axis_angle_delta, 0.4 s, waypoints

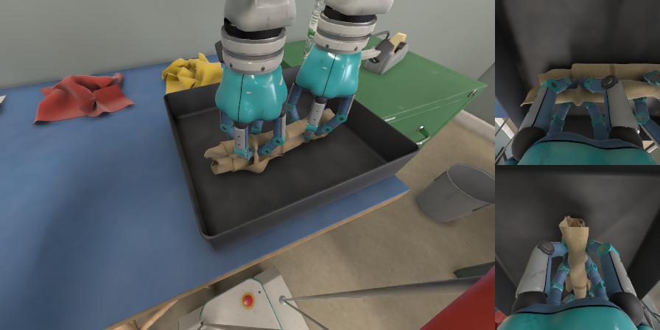R 326 -241 39, 0 1 -100, -69 72 1, 19, tips 0 -17 123, 14 0 123, 0 16 124, -15 0 124. L 325 -126 42, 0 0 -100, 69 -72 0, 9, tips 0 14 120, 9 0 121, 0 -9 121, -13 0 122. Base. Head -26 52. Camera 145 -33 253, 56 -27 -78, -44 -90 0

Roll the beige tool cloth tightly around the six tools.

right position: -1.6 -0.1 -0.4; rotation: -0.56 0.74 0.38 0.1; gripper: 1.6; thumb: 0.0 0.1 0.0; index: -0.3 0.0 -0.1; middle: 0.0 -0.2 -0.1; ring: 0.4 0.0 -0.2
left position: -1.6 0.0 -0.4; rotation: 0.53 0.80 -0.29 0.1; gripper: 0.1; thumb: 0.0 -0.9 -0.5; index: -1.9 0.0 -1.2; middle: 0.0 1.8 -1.3; ring: 1.9 0.0 -1.2
base: 0.0 0.0 0.0
